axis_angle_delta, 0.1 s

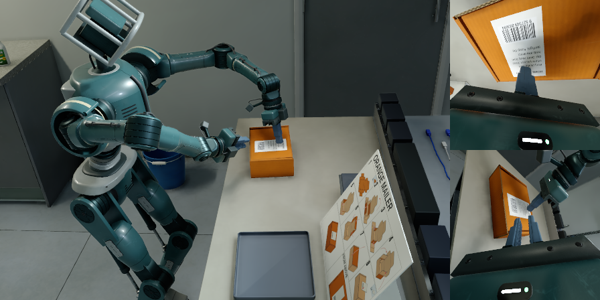R 462 63 146, 42 83 -35, 48 12 87, 15. L 559 182 94, 19 -17 -97, 20 97 -13, 0. Base. Camera 887 -1273 1001, -29 79 -53, 95 29 -9

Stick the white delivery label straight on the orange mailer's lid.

right position: -0.2 -1.2 1.0; rotation: -0.40 0.36 0.84 0.1
left position: -2.1 -0.5 0.2
